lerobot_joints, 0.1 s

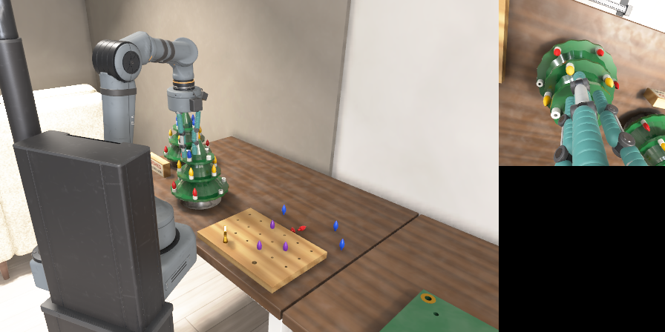R joints -54 64 -1 103 -28 94 110, 413 83 198, 0 0 -100, -53 85 0, 29. Torso joints 662. Base. Camera -592 -503 664, 85 32 -41, 36 -93 1
{"j1.pos": -54.3, "j2.pos": 64.0, "j3.pos": -0.9, "j4.pos": 102.7, "j5.pos": -28.1, "j6.pos": 93.6, "j7.pos": 110.3, "grip.pos": 23, "t1.pos": 661.8, "forward.pos": 0.0, "left.pos": 0.0, "turn_left.pos": 0.0}

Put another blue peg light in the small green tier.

{"j1.pos": -55.5, "j2.pos": 67.2, "j3.pos": 0.5, "j4.pos": 94.7, "j5.pos": -32.0, "j6.pos": 102.5, "j7.pos": 104.4, "grip.pos": 23, "t1.pos": 662.6, "forward.pos": 0.0, "left.pos": 0.0, "turn_left.pos": 0.0}
